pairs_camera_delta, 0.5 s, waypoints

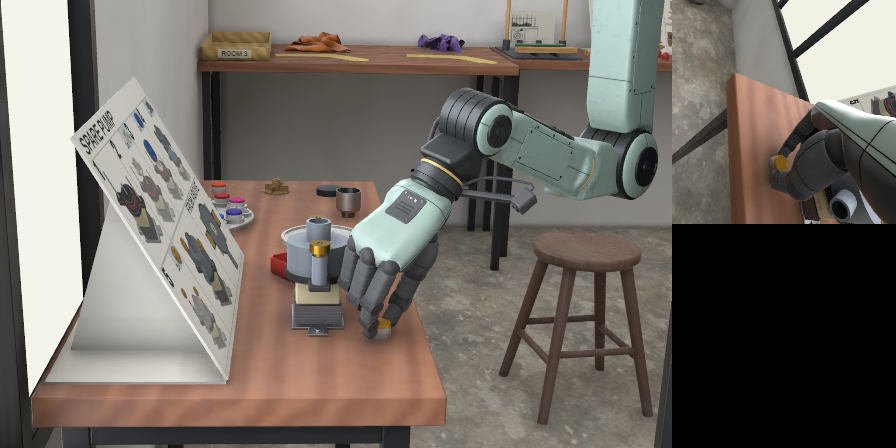R 53 114 1194, -22 88 43, -64 21 -74, 10, tips 20 35 148, 21 75 150, 8 53 86, -13 49 77. Base. Camera 466, 2 -96 -28

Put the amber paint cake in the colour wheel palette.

position x=+11 y=-41 z=-2 rotation rx=-0.4 ry=-0.1 rz=-0.2 grip=-10 thumb thumb_x=+1 thumb_y=+12 thumb_z=-3 index index_x=+2 index_y=-11 index_z=-4 middle middle_x=+0 middle_y=+0 middle_z=-8 ring ring_x=+0 ring_y=+1 ring_z=-6 | base forward=+1 left=+0 turn_left=+0.0
